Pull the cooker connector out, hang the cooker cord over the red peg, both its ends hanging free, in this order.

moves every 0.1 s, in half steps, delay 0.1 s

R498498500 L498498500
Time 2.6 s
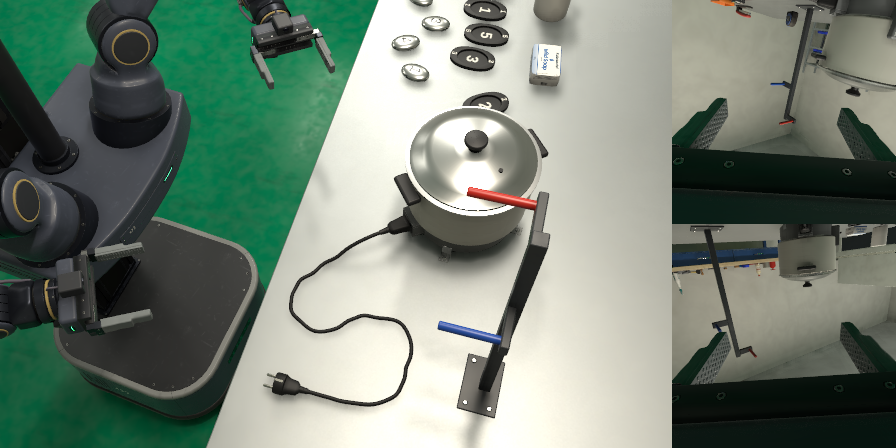C559 R412749378597507524476499597110e342669353 L471749481538507408592511539110e427670538

B500498503
B500491510
R498500500 B500482520
B501473531
B501465541
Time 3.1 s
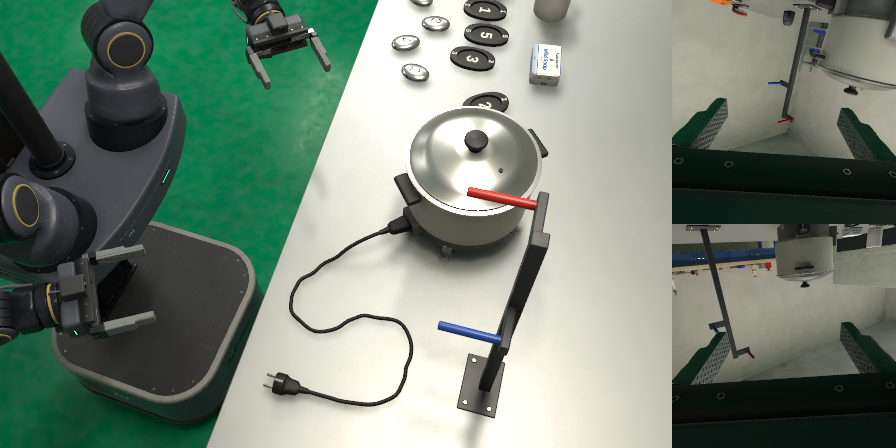C559 R414749376596507528472499596110e343669350 L469749481541507409590511542110e423670536

B502457551
B502450558
B503444565
B503438572
B504433578
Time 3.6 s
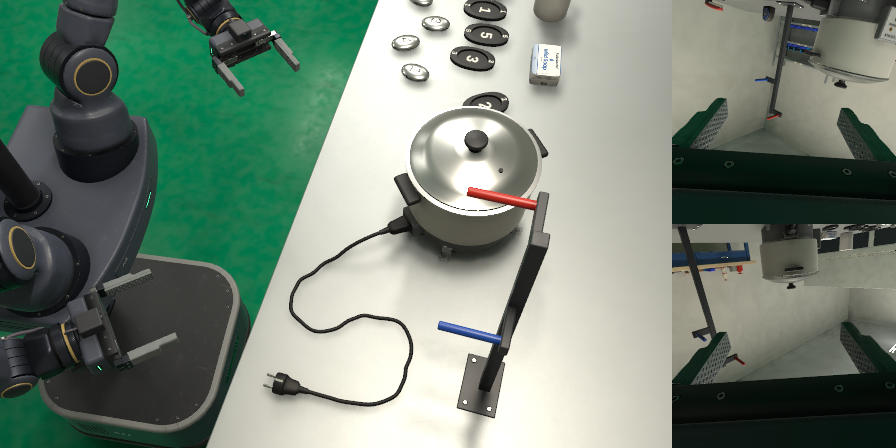C559 R422749366588507546454499589110e357669328 L454749480559507419580511559110e401670526

B505430582
B506427586
B505426586
B505425587
B505429582
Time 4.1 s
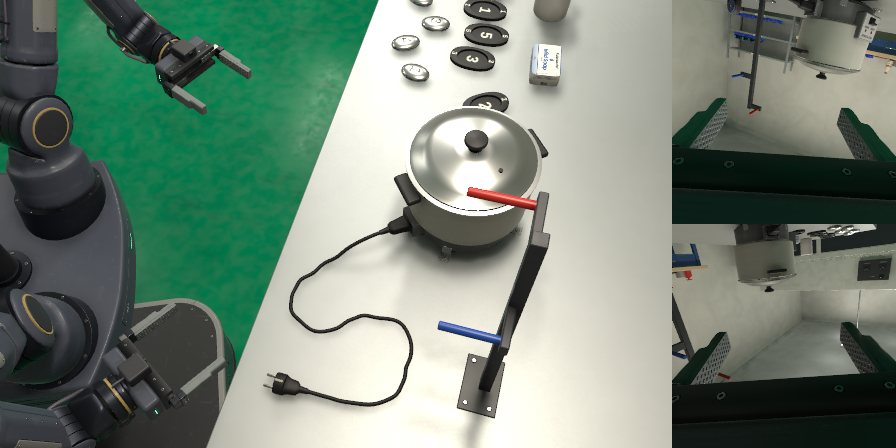C559 R437749353571507570430499571110e386669299 L435749472580507440559511580110e370670501

B505430583
B504434578
B503440570
B503445564
B503451557
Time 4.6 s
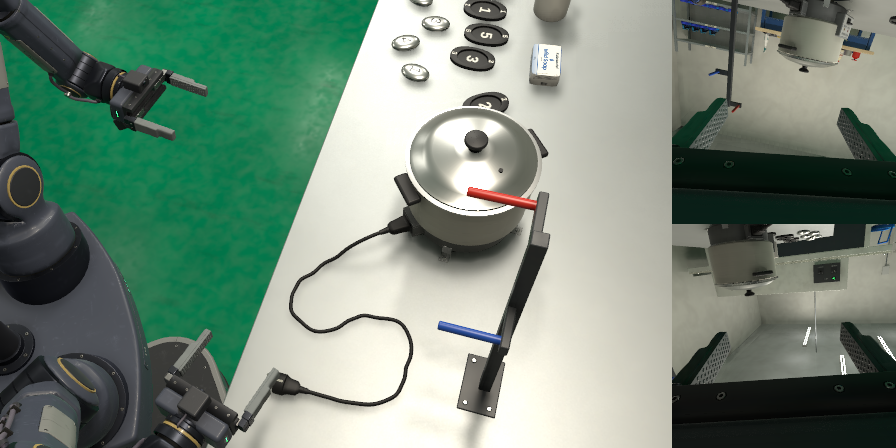C559 R454749347549507587413499549110e420669280 L420749461593507464535511593110e349670471

B502459547
B501467538
B500476529
B500486518
hold
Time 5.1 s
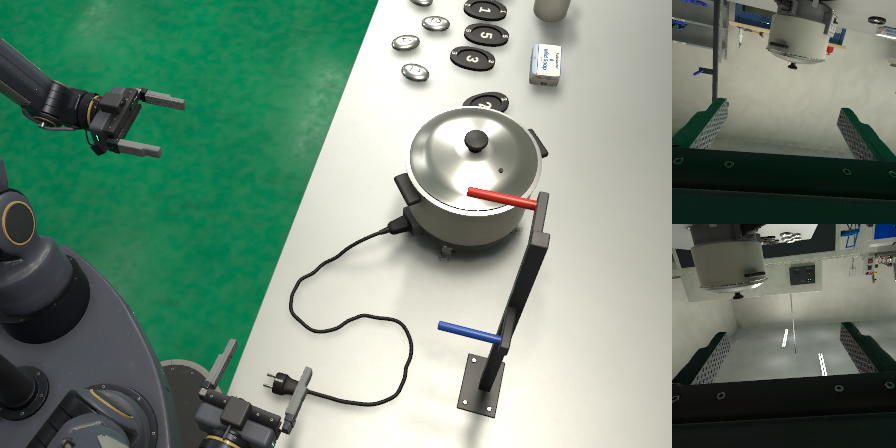C559 R463749345536507593407499536110e442669274 L413749453597507478521510597110e341670451

hold
hold
hold
L502498498500500502500
R504500498492498501500 L510500501499500508500
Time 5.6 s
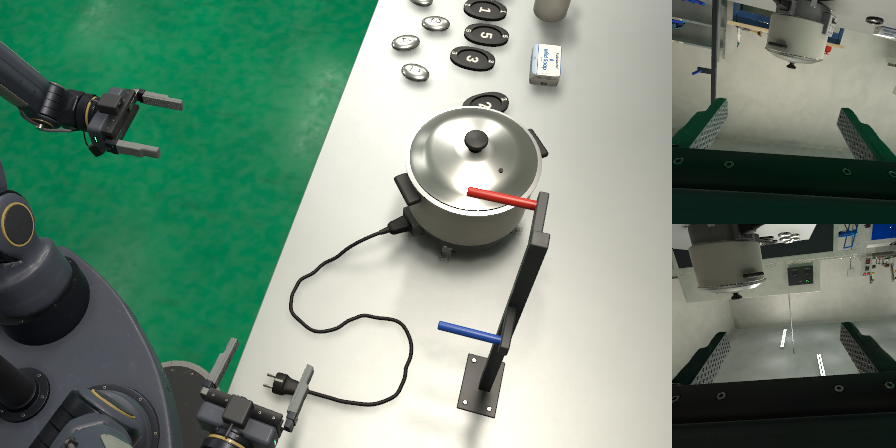C559 R463749346536507593407499536110e443669274 L413749453597508478521511597110e341670449

R510500497482496504500 L521502503498500514500
R516498496472492505500 L531504506497498523500
R521500493467490506500 L539504509496498531500
R523502491463490507500 L543504507494498533500
R525502491461492507500 L547506504496498533500
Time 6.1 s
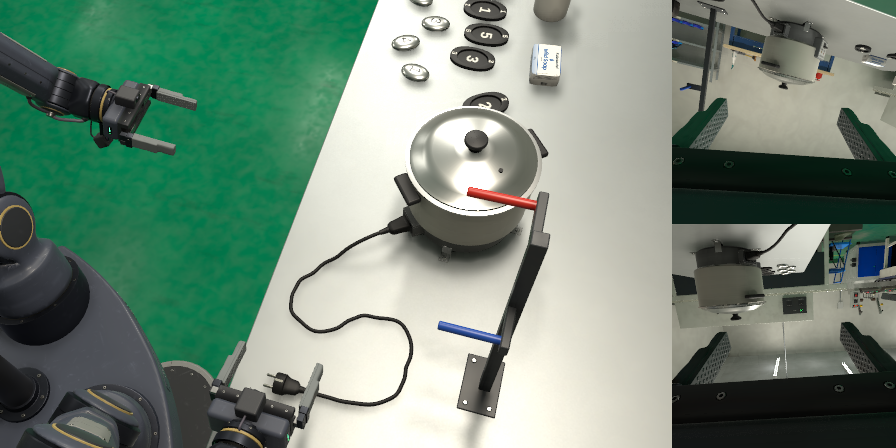C559 R467750345529528592405502530110e431660282 L420750455594525478518517597110e342666444

R527502493460494505500 L551508502498496532500
R530504494460496505500 L555510501500496532500
R532508496460498503500 L560512496500496532500
R532512500460500501500 L564514494500494532500
R537516505460504499500 L573518487502492532500
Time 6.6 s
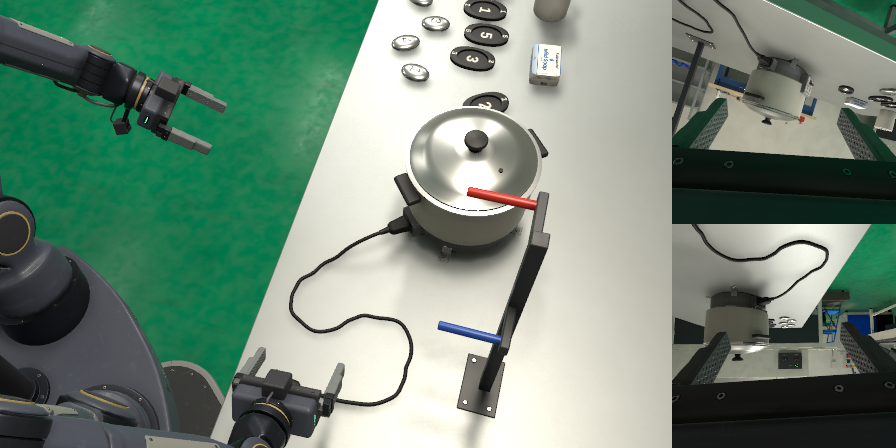C559 R475751344524559577403507524110e416654288 L435753455584550480509523597110e346662439

R540520511461510497460 L580520480506492530460
R543530523467518492460 L584524475507492525460
R542536533474526489460 L581524474507490521460
R535538538487530490500 L575526470508490517500
R525536537497532490460 L565522470507490511460
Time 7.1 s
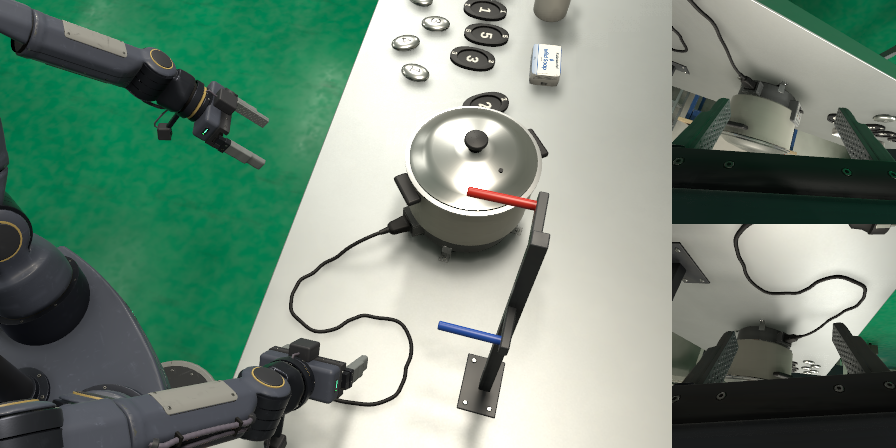C559 R486759350536577553408520534087e421655287 L456759450572569489497519598097e360663439

R517540536501534492500 L564524466509490507464
R515540538507536491500e625566468 L570526463511488505500
R515540542513538492500e638584477 L575530456510486501500
R513538541517538494500 L575530454510486499500
R507536541517536494500 L569532455512484497500
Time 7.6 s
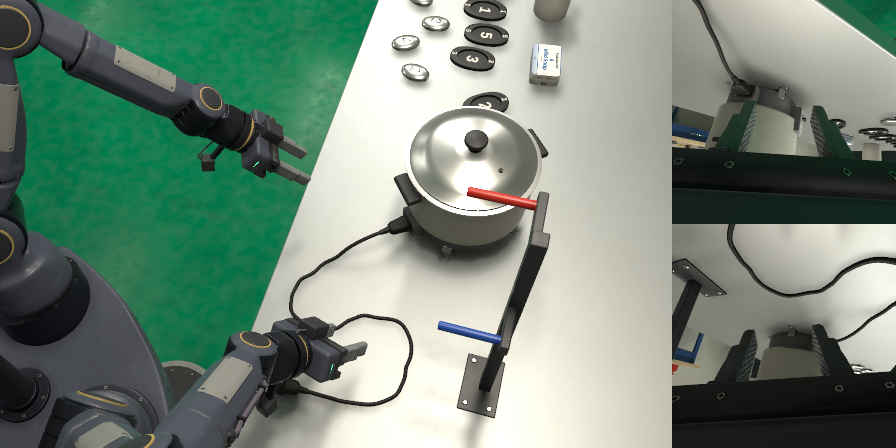C559 R491770361557570542426522564055e454673282 L476768439569573503485510598054e381668438

R505536540517536494500 L570530451511484493500
R505536538520536496500 L568530451511484491500
R503536538522536495500 L566530449511484489500
R501534536522534497500 L566532445510484487500
R500534534522534497500 L566532445510484483500e587564471
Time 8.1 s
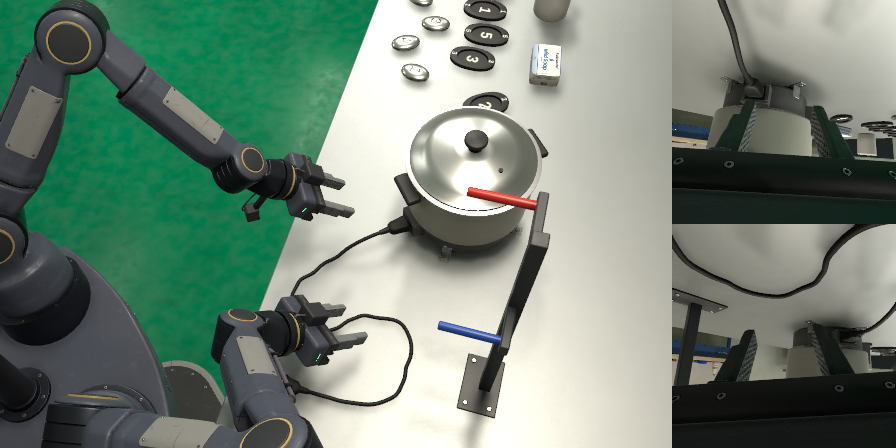C559 R492778370570562535448512585055e475692292 L492775428572567518473503596054e396680440

R502528530520530499500 L558528450510484483500e580558462
R499522524516522500500 L545522460508488487500
R500512514510514499500 L527514474507492491500
L511506489
R498500500
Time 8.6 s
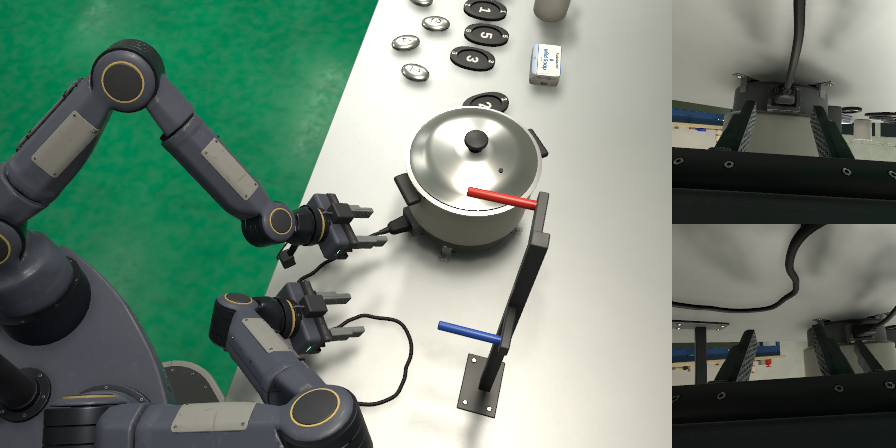C559 R493784377577557528466500594055e485709305 L504782418576557531463500593054e413693433

hold
hold
L498498500
hold
R496498500 L496496500
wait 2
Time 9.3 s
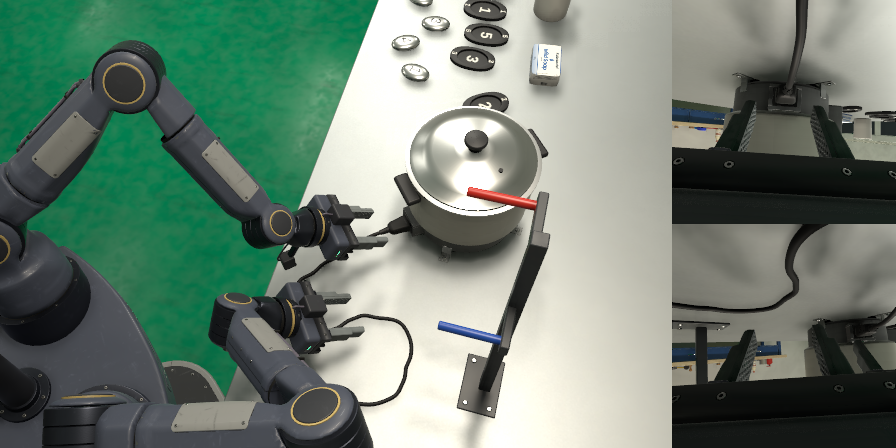C559 R493785377577557528466500594055e485710306 L504781418576557531463499593054e414693432

L498498500
hold
R500498500500500500474 L500500502500500500484
R512508502 L509510505
R529518506 L517522510
R546528510 L526530515
R552530512 L532530516500502500500
R554532511 L534524516
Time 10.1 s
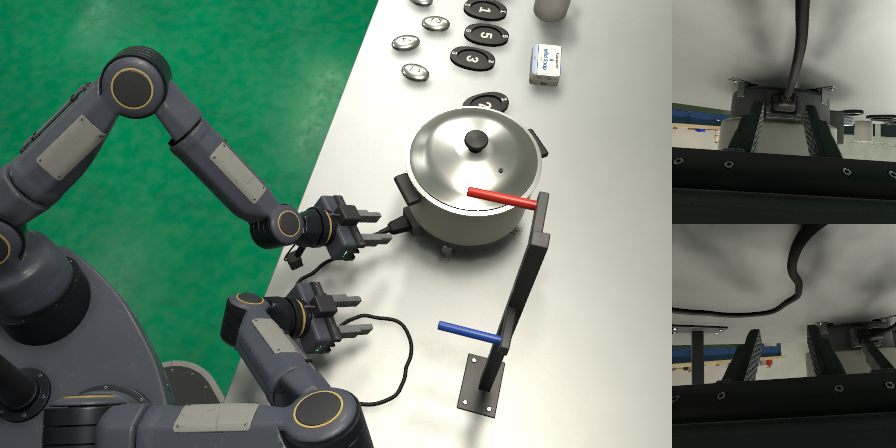C559 R498788378577557528466500594038e486712305 L508785420576557531463499593038e416697433

R548532512 L532514516
R533530508 L528506513
R515526504 L521502509
R504516501 L513500504
hold
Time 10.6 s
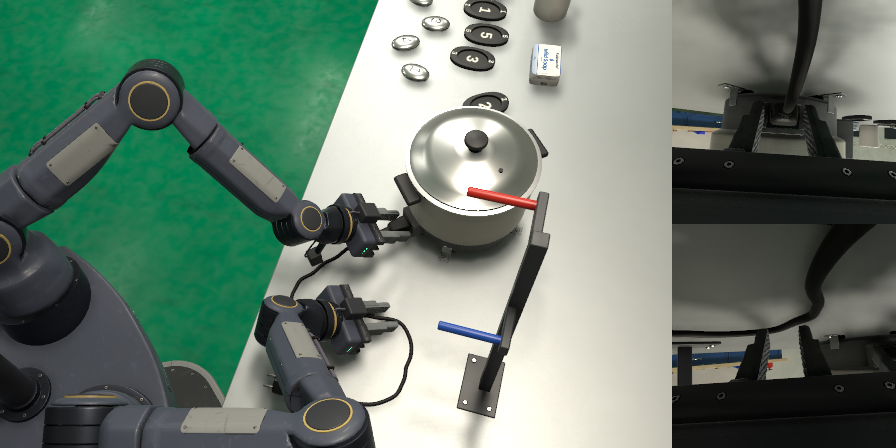C559 R509796380577557528466500594029e487718305 L516789423576558530464499593038e419703432

hold
R498504500500500500471 L498498500500500500462
hold
L498498500
hold
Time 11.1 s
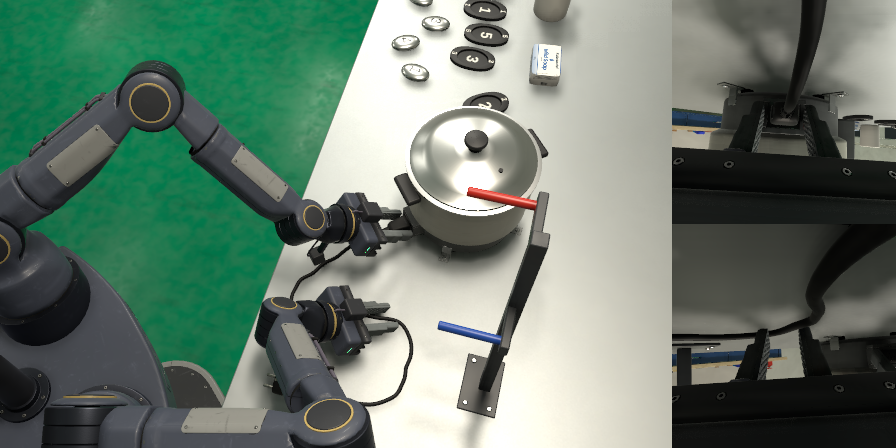C559 R509796380578557528466500594025e487718305 L516789424576558530464499593038e420703432

hold
hold
hold
L491500495
L487500492
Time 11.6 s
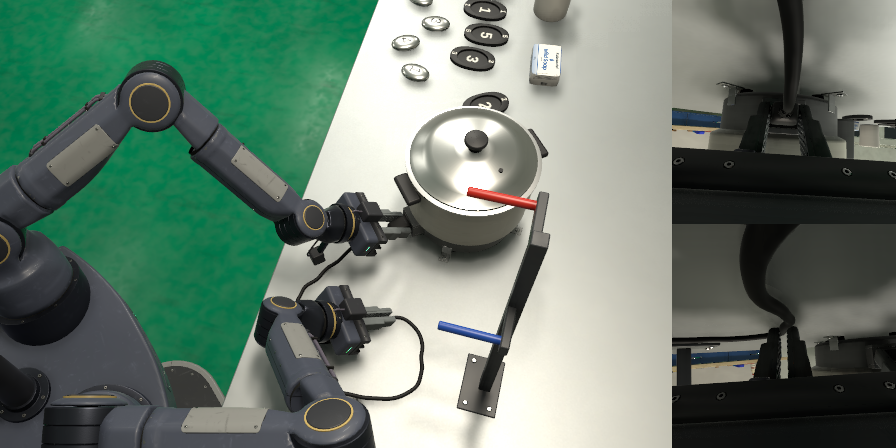C559 R509796380578557528466500594006e487718305 L516789424576557530463499593027e419703432

L482502488
L480502486
L478502485
L476502485
L476502483
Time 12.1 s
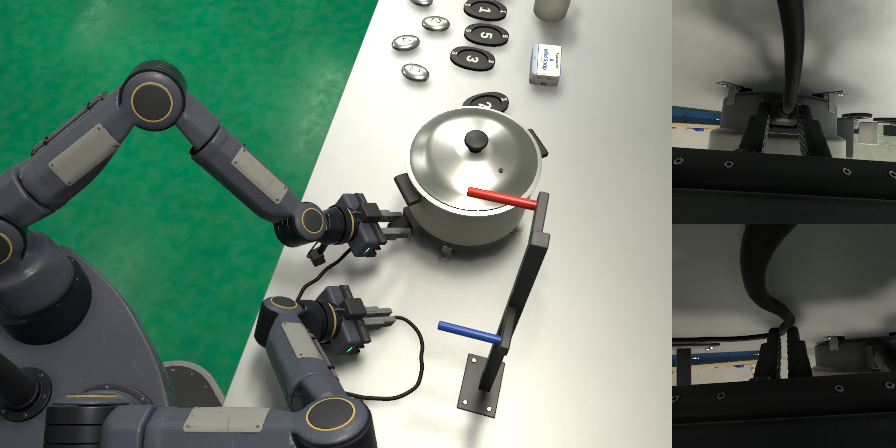C559 R509797380577557528466500594006e488718305 L516789424577556531463499593027e420703432

L474502483
L474502483
L474502483
L474502483
L474502483
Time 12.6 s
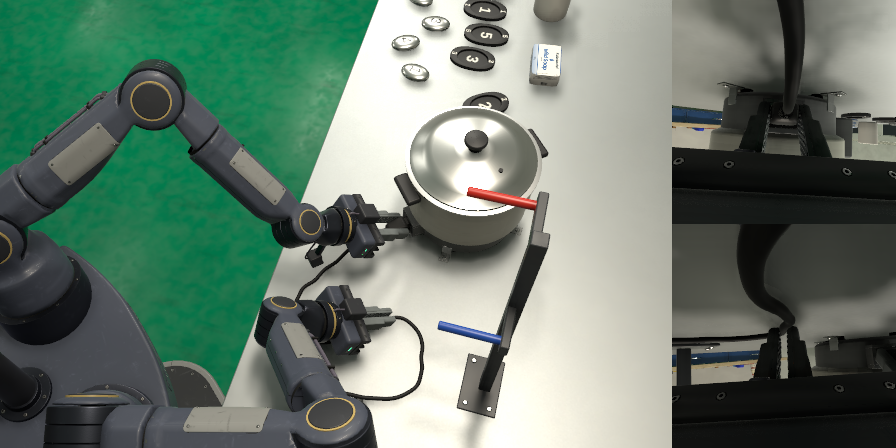C559 R509796380577557528466500594006e487718305 L515789423577556531463499593027e419703432

L480502486
L485502490
L487498496
R500504498 L483498496
L488498498
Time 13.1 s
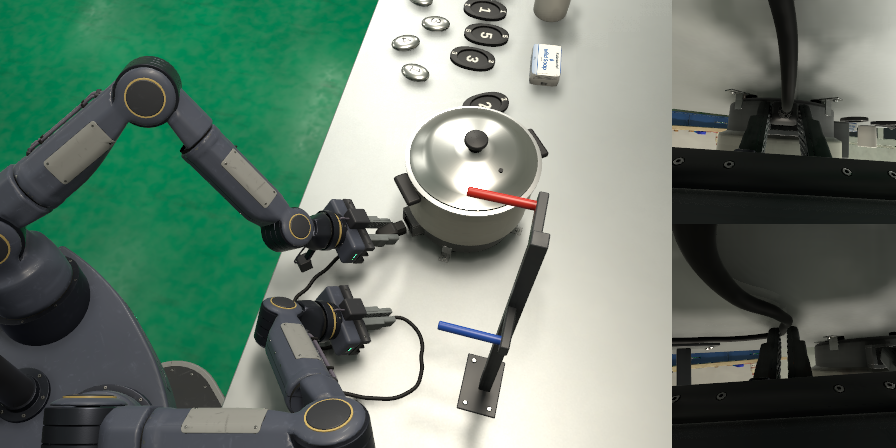C559 R509796380578557528466500594006e487718305 L510790420576558530464499593027e418701433

hold
hold
R501486496492496501500
R501464494486490498500 L496496499
R501436492479482495500 L479482495498500498500
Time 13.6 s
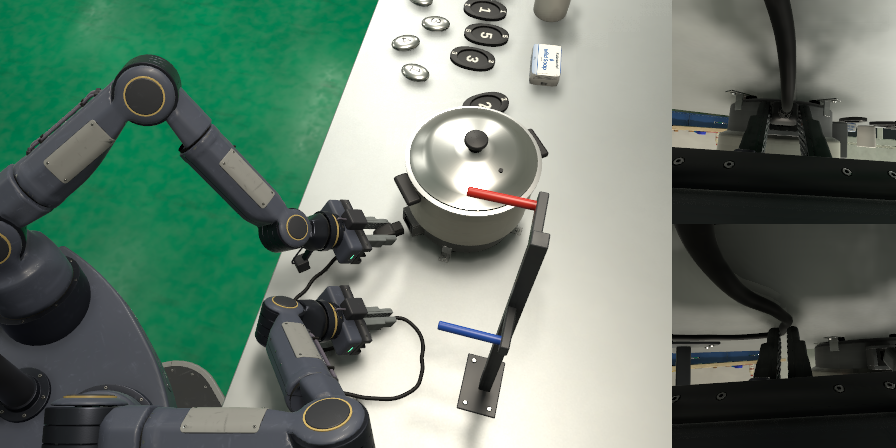C559 R509795380577558528464503593006e487717305 L510790420576558530463499593027e418701433

R499420488473478495500 L464468488494498499500
R499414488471474494500 L468460486486492500500
R499412488469474494500 L480460482476488501500
R500418488469476494500 L488464481470486502500
R501418490469476494500 L492466483468484502500
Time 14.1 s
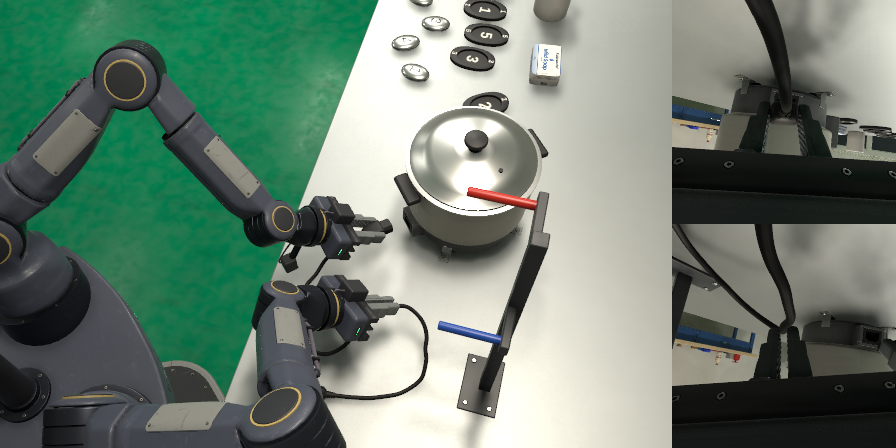C559 R510775377574561529447526581006e478693300 L504782417574561527458511590027e413694435

R501420492471474494500 L492466483470484502500
R503420492471474494500e435432480 L494466481470486502500
R503420492469474494500e435440480 L494466481470486502500
R501422494469474494500 L498466480470484502500
R501424496471474494500 L498468480470484502500
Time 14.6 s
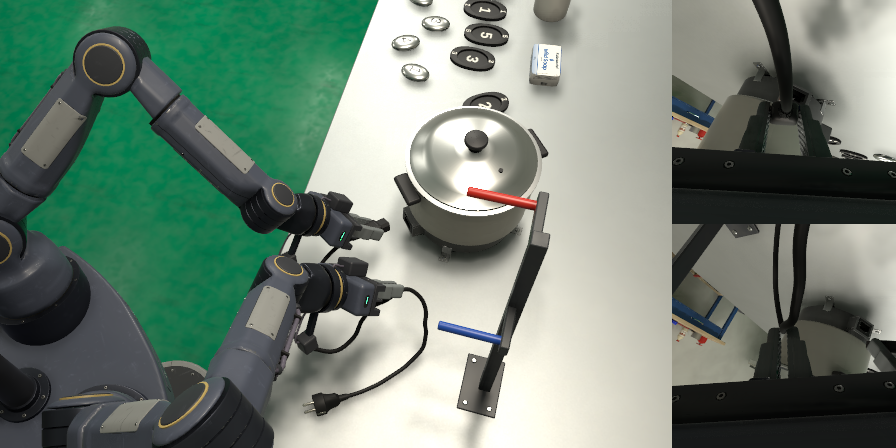C559 R511755375571564528434548557006e460673296 L502774412570569519446533577027e408689436

R503424494469474494500 L499468480470484502500
R503426494469474494500 L499470478470486502500
R503428496469474494500 L501472478468486502500
R503430496469476494500 L501472478470484502500
R504430498469474492500 L503470477470484500500
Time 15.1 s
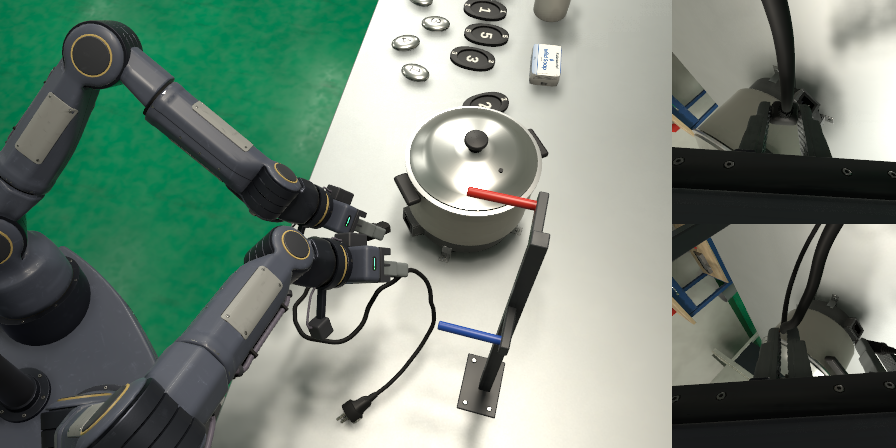C559 R512736373569568526427563526006e446664292 L503766407566574509435551557027e405687438

R504432498469474492500 L505472477470486500500
R506432497469474494500 L507472477468486502500
R506432499469474494500 L509474477468484502500
R506436501469474494500 L509476477470484502500
R504436501469474492500 L509476475470484502500
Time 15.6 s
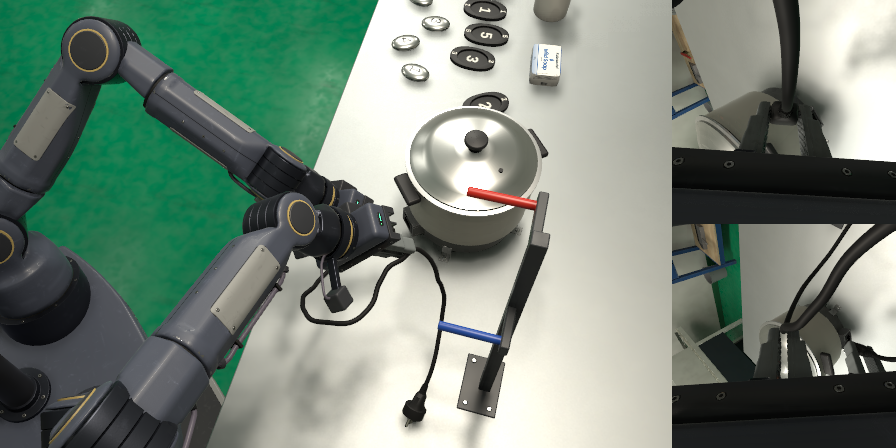C559 R514720373567570523429570492006e441661291 L505760401565576498428562532027e404687440

R504436503469476492500 L511476474470484502500
R506436503469476492500 L513476474470484502500
R506440503469474494500 L513476474470486500500
R506442503469474494500e523508509 L515478472470486500500
R507442505469476494500 L517478474470484502500
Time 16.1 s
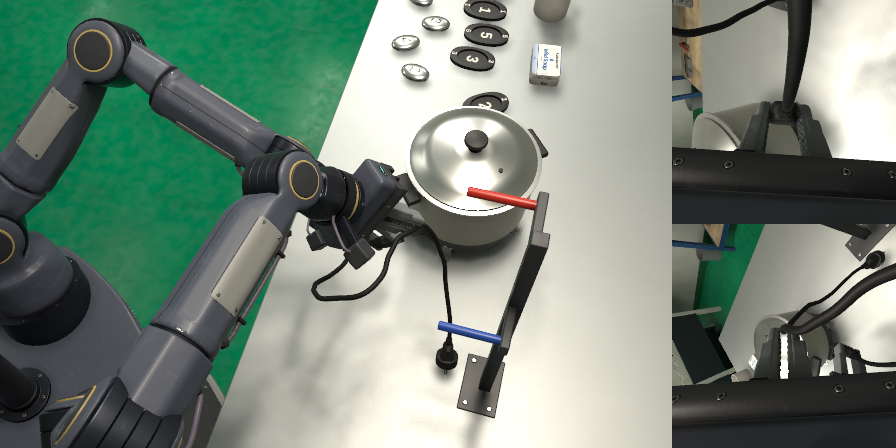C559 R516704374567572519439567458006e442661292 L509754394565575486425566505027e405689441

R507442507469476492500 L519480471470484502500
R507444507469476494500 L517480474470484502500
R507444507469474492500 L519480473470484500500
R507444509469474494500 L521480471468484500500
R507446511469474492500 L523482471468484502500
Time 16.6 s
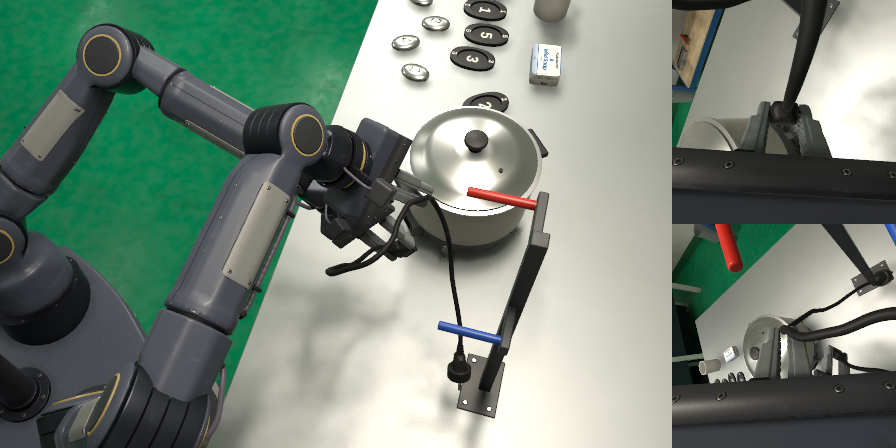C559 R519688376567573513457553427006e448663298 L515749386567570475425561473027e409693440

R509448511471476492500 L523484473470486502500
R509448511471476492500 L521484477476488501500
R507452511471476494500 L514488482482490500500
R505462509475480495500 L507490489490494499500
R503472506481486496500
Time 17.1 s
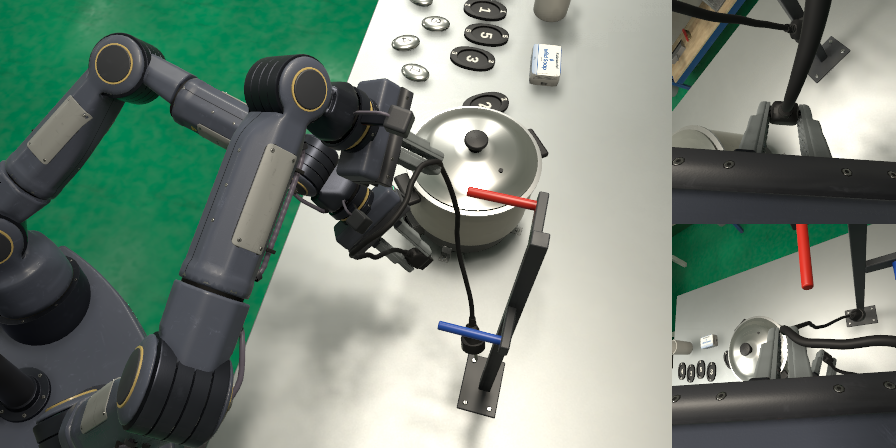C559 R521677378569572510476536410006e452665305 L519746381568566468428553455027e412695438

R500484502
L496500500500500500500
hold
hold
L498498500
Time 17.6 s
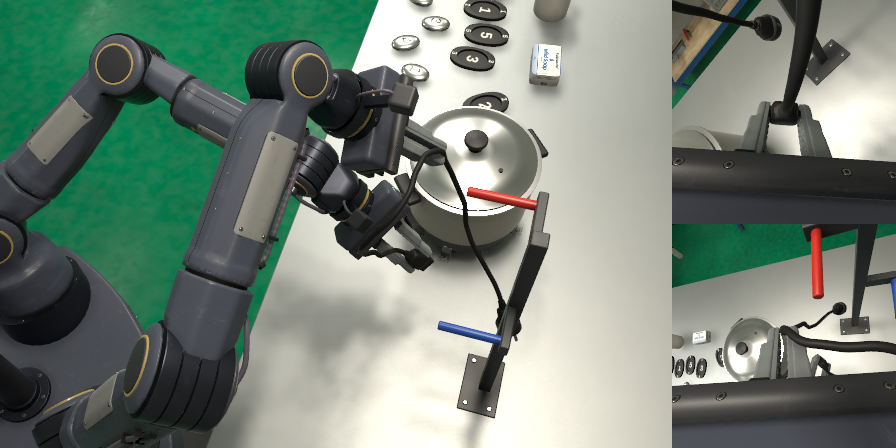C559 R522675379569572509480531407006e453665308 L519746381568565468428553455027e412695438

hold
R496496500
hold
hold
hold
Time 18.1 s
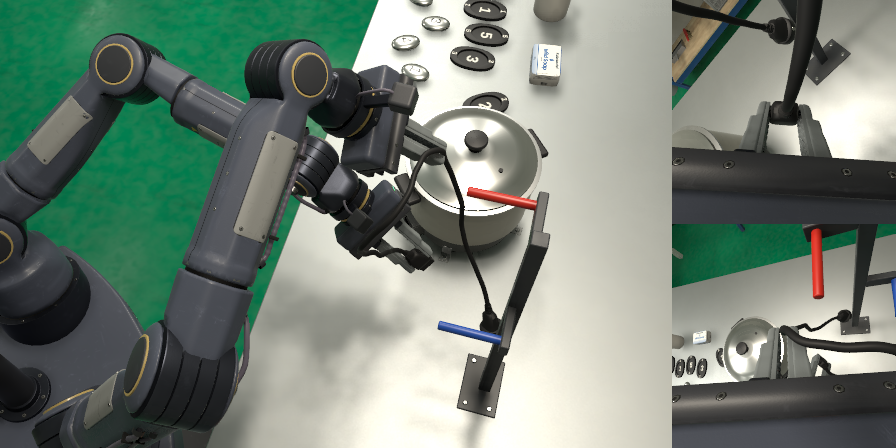C559 R522675379569572509480531407006e453665308 L520746381568565468428553455027e412696438

hold
hold
hold
hold
hold
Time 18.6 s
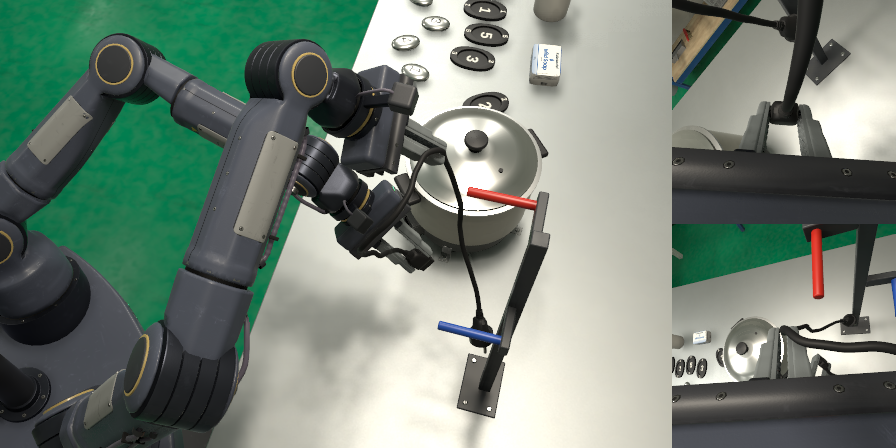C559 R522675379569572509480531407006e453665308 L520746381568566468428553455027e412696438

hold
hold
hold
hold
hold
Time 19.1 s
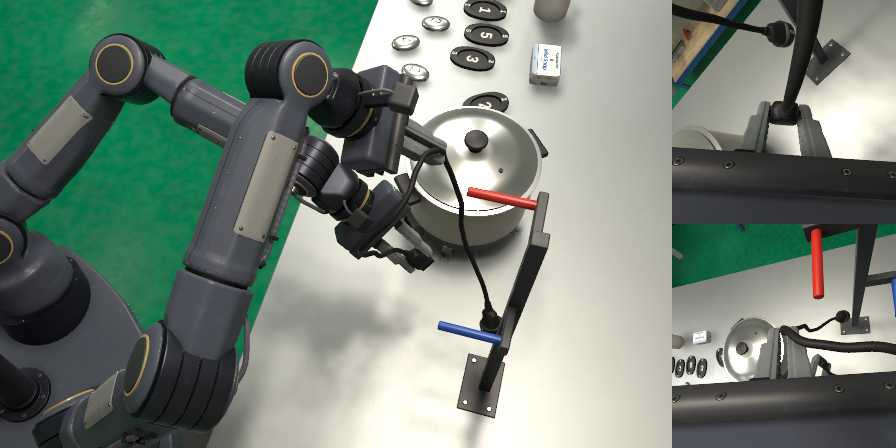C559 R522675379569572509480531407006e453665308 L520746381568566468428553455027e412696438

hold
hold
hold
hold
hold
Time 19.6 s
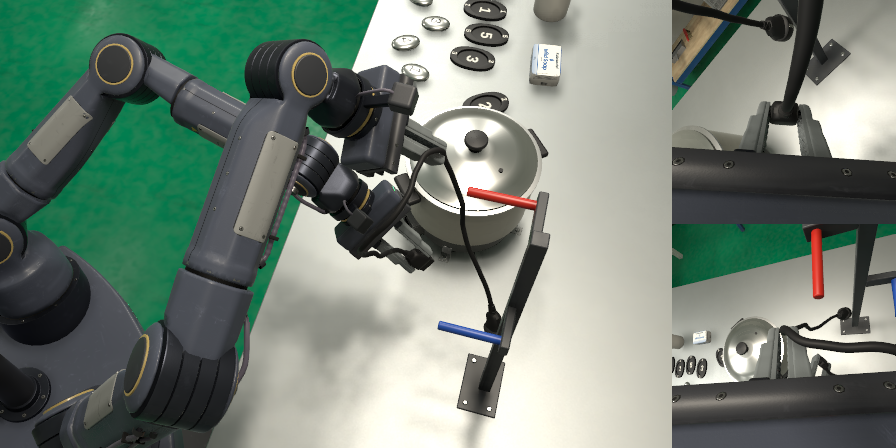C559 R522675379569572509480531407006e453665308 L520746381568565468428553455027e412696438

hold
hold
hold
hold
hold
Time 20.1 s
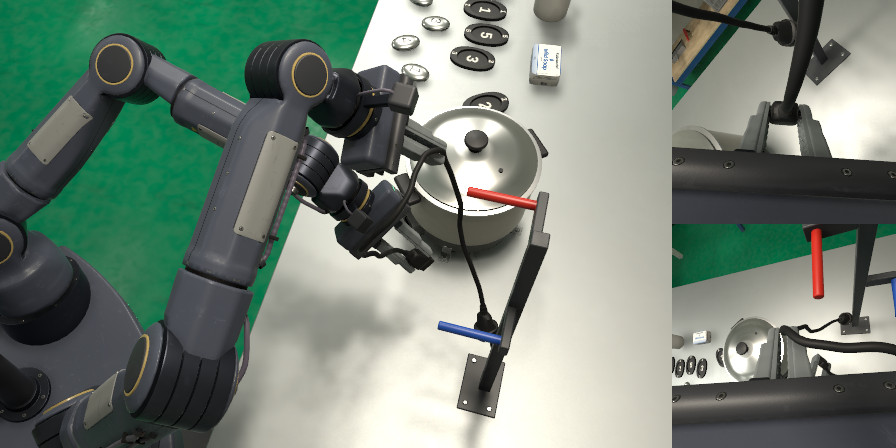C559 R522675379569572509480531407006e453665308 L520746381568566468428553455027e412696438

hold
hold
hold
hold
hold
